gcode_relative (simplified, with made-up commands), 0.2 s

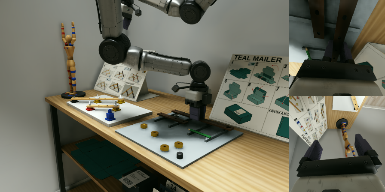R 494 237 396, 15 35 -93, -85 53 6, 94. L 107 -82 43, 0 0 -100, 62 -78 0, 23. Camera -702 146 336, 97 -3 -25, -3 -100 -1

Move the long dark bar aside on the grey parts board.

T2 G91 G1 X-9.0 Y-20.7 Z6.4 A0.0 B0.0 C0.0 S0.0
